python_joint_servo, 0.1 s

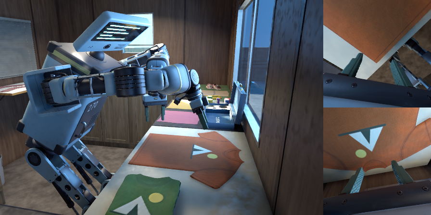R joints 130 20 -100 83 -101 75 -113, 645 -89 925, 38 -1 -92, 4 100 0, 68. L joints 143 14 -109 112 -74 71 25, 404 12 905, 0 0 -100, -92 -40 0, 68. Torso joints 359. Base. Camera 605 -1037 1256, -15 95 -27, 99 16 -1
right.servo_j([2.277, 0.353, -1.749, 1.442, -1.755, 1.310, -1.976])
right.gripper.move(0.068)
left.servo_j([2.496, 0.242, -1.900, 1.947, -1.284, 1.234, 0.434])
left.gripper.move(0.068)
torso.move(0.359)
base.move(0.000, 0.000, 0.000)

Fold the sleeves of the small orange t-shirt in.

right.servo_j([2.240, 0.289, -1.763, 1.336, -1.807, 1.256, -1.995])
right.gripper.move(0.062)
left.servo_j([2.493, 0.213, -1.930, 1.951, -1.297, 1.195, 0.615])
left.gripper.move(0.062)
